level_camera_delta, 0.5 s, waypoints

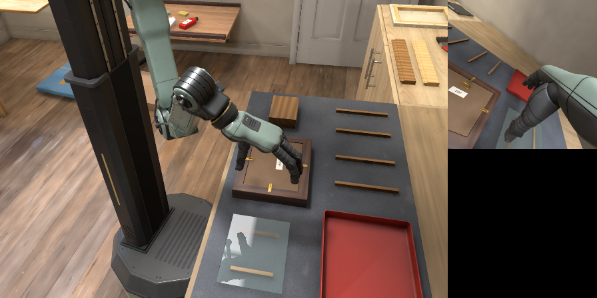R 78 648 651, 15 99 -5, 95 -15 -28, 115, tips 19 -13 148, 27 125 149, 5 126 150, -16 126 145. Base. Camera 831, -3 67 74, 100 4 0

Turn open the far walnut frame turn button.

R615563644501492500500t500500500 B500500500
